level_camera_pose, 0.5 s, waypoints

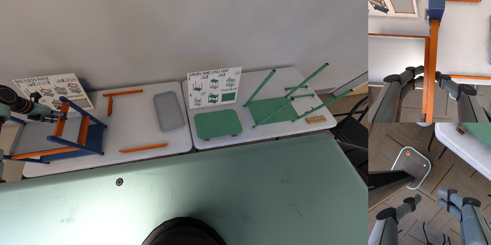R 240 749 56, -7 100 -1, 68 6 73, 31, tips 0 -25 145, 12 23 146, -12 23 146. L -628 561 278, -5 99 16, 99 2 17, 16, tips 0 16 145, 12 -17 147, -12 -17 146. Base. Camera 930, 0 91 42, 100 0 0
R560687264493600499568506573031t500500500i500500500m500500500 L343640320495599516599502517016t500500500i500500500m500500500 B500500500

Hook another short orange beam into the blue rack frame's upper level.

R569709270488599509559500581031i500501500m500501500 L343634320495599515599503516032t500509500i500494500m500493500
